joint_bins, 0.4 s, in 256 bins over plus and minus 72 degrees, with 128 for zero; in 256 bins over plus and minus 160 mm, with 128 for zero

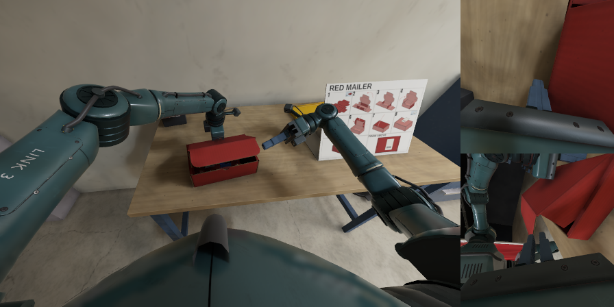R joints 40 36 -26 80 117 -95 -16, 463 -155 155, -24 91 -33, 57 -14 -81, 11. L joints 93 -2 -119 49 99 -63 -32, 622 9 56, 25 3 -97, -96 -11 -25, 0. Torso joints 366. Base. Head -5 46. Camera 110 -7 495, 69 -6 -72, -9 -100 0

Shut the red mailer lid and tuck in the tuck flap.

125 152 123 185 93 156 194 0 128 128 128 128 128 128 128 0 128 128 128 128 128 128
